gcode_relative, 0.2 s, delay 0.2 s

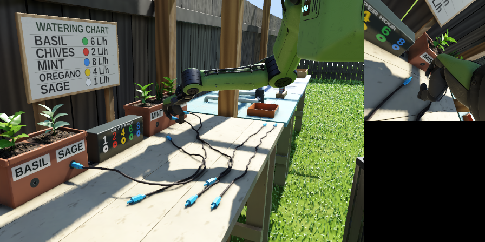R 408 -532 78, -9 -33 -94, 71 -68 17, 13, tips 17 27 106, 17 67 108, 6 43 75, -10 40 66. Base. Camera 308 523 370, 7 -96 -26, -100 -7 0

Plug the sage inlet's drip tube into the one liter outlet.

G91 G1 X1.3 Y1.7 Z0.8 A2.5 B-2.8 C-7.2 S13.2
